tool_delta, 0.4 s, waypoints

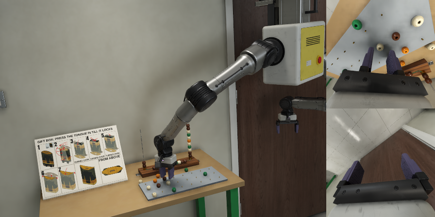R 692 653 1823, 0 100 0, -99 0 14, 94. L -42 679 1411, 0 100 0, -86 0 51, 34. Base. Camera 1503, -2 24 97, 100 9 0

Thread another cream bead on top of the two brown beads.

R500500500 L500499523500500500501 B500500500
